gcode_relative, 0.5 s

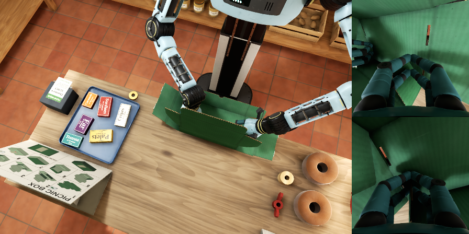R 424 -100 878, 8 -2 -100, 34 94 1, 0, tips 18 -4 129, 19 5 129, -19 6 130, -19 -6 130. L 416 111 895, 7 -55 -83, 3 84 -55, 0, tips 18 6 131, 19 -5 131, -19 -5 131, -19 6 132. Base. Camera 797 9 1960, -31 -15 -94, -35 94 -3

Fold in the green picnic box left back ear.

T1 G91 G1 X0.3 Y-0.8 Z-0.2 A0.0 B0.0 C0.0 S0.4
T2 G91 G1 X6.8 Y-2.2 Z-0.8 A1.5 B-2.1 C0.6 S0.0
